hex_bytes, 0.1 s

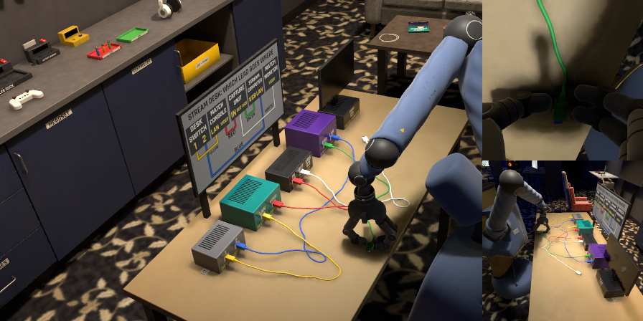R 247 1217 1229, 10 99 -7, 93 -12 -34, 26, tips 0 -25 158, 15 24 161, -15 24 160. Base. Camera 2022, -7 57 82, 99 13 0

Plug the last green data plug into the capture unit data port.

800800800800800800DC580082C8048007C27FE8007CF7FE800800800
